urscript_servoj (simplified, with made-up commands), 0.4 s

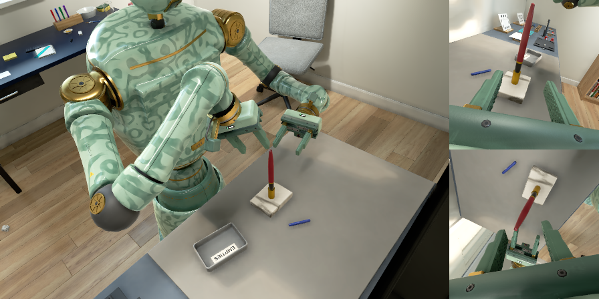R joints 83 26 -52 120 -145 126 96, 443 -39 244, 19 38 -91, -79 -49 -37, 50. L joints 12 37 -12 117 -92 67 -83, 427 116 117, 20 -97 -15, -98 -20 0, 60. Torso joints 265. Base. Camera 813 -428 741, -57 46 -68, 70 70 -11
right: servoj([1.4483, 0.4458, -0.9025, 2.0875, -2.5251, 2.1989, 1.6725])
right: rq_move(139)
left: servoj([0.2121, 0.6450, -0.2056, 2.0396, -1.5991, 1.1755, -1.4528])
left: rq_move(116)
set_torso([0.265])
set_base([0.000, 0.000, 0.0000])

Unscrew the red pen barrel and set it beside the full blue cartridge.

right: servoj([1.7550, 0.2553, -1.2050, 1.7317, -2.4153, 2.3271, 2.2092])
left: servoj([0.4765, 0.5375, -0.4262, 1.8014, -1.6345, 1.2901, -1.5547])
set_torso([0.264])
